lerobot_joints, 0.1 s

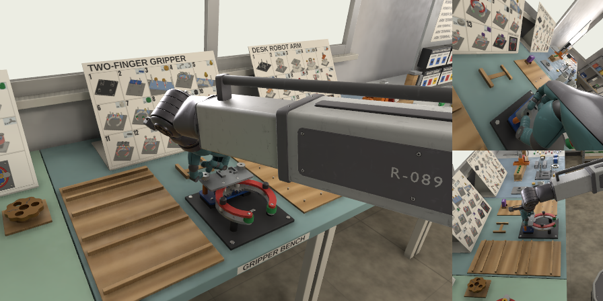R joints -18 80 137 -38 -78 93, 686 92 69, 1 0 -100, 39 -92 0, 0, tips 18 32 104, 18 62 104, 7 32 70, -8 29 64, -17 31 57. Torso joints 637. Base. Camera 83 401 510, 75 -45 -48, -49 -87 5
{"j1.pos": -17.9, "j2.pos": 79.5, "j3.pos": 136.7, "j4.pos": -37.7, "j5.pos": -78.1, "j6.pos": 92.7, "grip.pos": 0, "thumb_x.pos": 18.5, "thumb_y.pos": 32.5, "thumb_z.pos": 104.4, "index_x.pos": 18.3, "index_y.pos": 62.1, "index_z.pos": 104.2, "middle_x.pos": 7.0, "middle_y.pos": 32.1, "middle_z.pos": 69.8, "ring_x.pos": -7.6, "ring_y.pos": 28.6, "ring_z.pos": 64.3, "little_x.pos": -17.2, "little_y.pos": 31.0, "little_z.pos": 56.9, "t1.pos": 637.3, "forward.pos": 0.0, "left.pos": 0.0, "turn_left.pos": 0.0}

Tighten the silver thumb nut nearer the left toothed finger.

{"j1.pos": -18.1, "j2.pos": 80.2, "j3.pos": 192.4, "j4.pos": -34.3, "j5.pos": -95.2, "j6.pos": 114.1, "grip.pos": 0, "thumb_x.pos": 18.0, "thumb_y.pos": 40.6, "thumb_z.pos": 100.2, "index_x.pos": 19.8, "index_y.pos": 52.5, "index_z.pos": 99.4, "middle_x.pos": 6.9, "middle_y.pos": 32.1, "middle_z.pos": 69.7, "ring_x.pos": -7.8, "ring_y.pos": 28.7, "ring_z.pos": 63.2, "little_x.pos": -16.8, "little_y.pos": 31.0, "little_z.pos": 57.4, "t1.pos": 637.1, "forward.pos": 0.1, "left.pos": 0.0, "turn_left.pos": 0.0}
